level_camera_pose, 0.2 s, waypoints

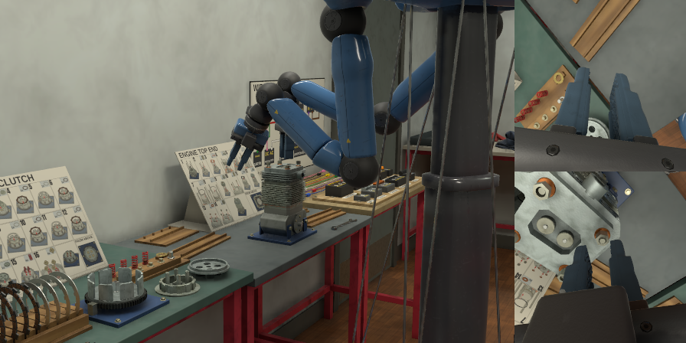R 93 290 2054, -3 100 1, 38 2 -93, 21. L -61 283 1835, -43 85 30, 90 42 9, 22. Base. Camera 1349, 0 17 99, 100 0 0
R523572763497600501538502407021 L485571709457585530590542509022 B500500500

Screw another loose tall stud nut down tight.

R522570764495600502572505431021
